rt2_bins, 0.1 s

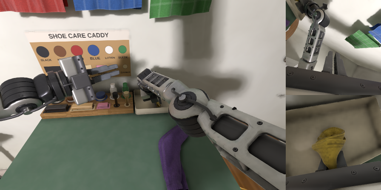R 671 -168 812, 31 -35 -88, -15 -94 32, 15. L 489 19 1095, 46 -89 0, 32 17 93, 7. Base. Head -8 36. Camera 127 -12 1266, 80 -11 -59, -14 -99 0

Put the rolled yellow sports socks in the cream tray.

0 126 130 127 128 128 128 232 128 128 128 128 128 128 236 128 128 128 128 128
